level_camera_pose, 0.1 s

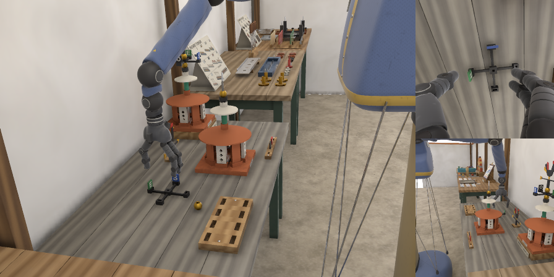R -221 680 1405, 1 100 0, 87 -1 -50, 111, tips 0 -68 176, 15 66 178, -15 66 178. Base. Camera 784, -2 38 93, 100 6 0
R445670601501600500587499450111t500500500i500500500m500500500 B500500500

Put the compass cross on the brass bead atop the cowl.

R442678599500600500593500464112
